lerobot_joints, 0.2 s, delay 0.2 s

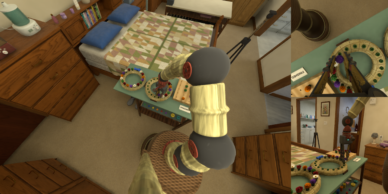R joints -23 14 34 101 0 31 58, 490 196 897, -1 0 -100, 57 82 -1, 29. Torso joints 246. Base. Camera 38 211 1717, 43 12 -89, 26 -97 0
{"j1.pos": -22.9, "j2.pos": 14.4, "j3.pos": 34.1, "j4.pos": 100.9, "j5.pos": 0.1, "j6.pos": 30.8, "j7.pos": 57.5, "grip.pos": 22, "t1.pos": 246.4, "forward.pos": 0.0, "left.pos": 0.0, "turn_left.pos": 0.0}

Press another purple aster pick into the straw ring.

{"j1.pos": -22.9, "j2.pos": 17.0, "j3.pos": 35.7, "j4.pos": 99.9, "j5.pos": 0.1, "j6.pos": 27.4, "j7.pos": 57.5, "grip.pos": 17, "t1.pos": 246.4, "forward.pos": -0.1, "left.pos": -0.1, "turn_left.pos": 0.0}
